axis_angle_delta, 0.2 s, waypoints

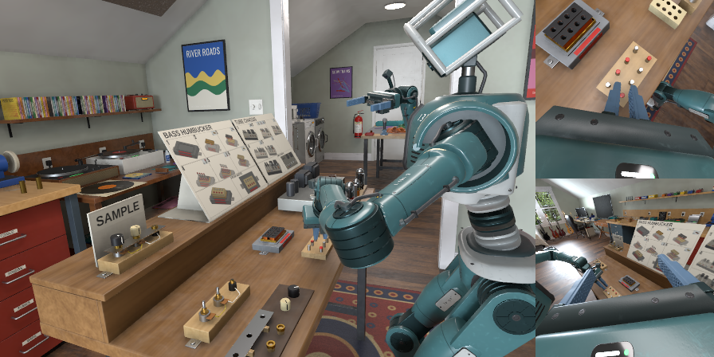R 314 -231 414, 64 75 -13, 76 -63 13, 110. L 375 88 68, 26 -54 -80, -90 -43 0, 16. Base. Camera 127 990 458, 40 -89 -23, -92 -40 -5

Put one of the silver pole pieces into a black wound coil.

right position: 0.0 0.0 0.0
left position: -0.2 0.1 -0.6; rotation: 0.14 0.60 0.79 0.2
base: 0.0 0.0 0.0
